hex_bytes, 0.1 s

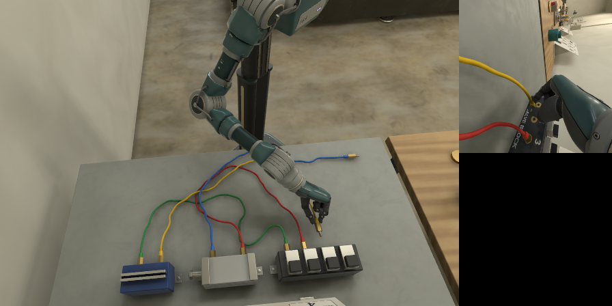R 231 854 293, 11 72 -68, 99 -1 14, 1, tips 15 36 124, 16 57 126, 7 45 62, -10 43 56, -22 42 51. Base. Camera 910, -3 85 53, 100 4 0

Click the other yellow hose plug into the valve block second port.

7F0805850829811839FFF8078157F5800800800800800800800800800800800800800800800
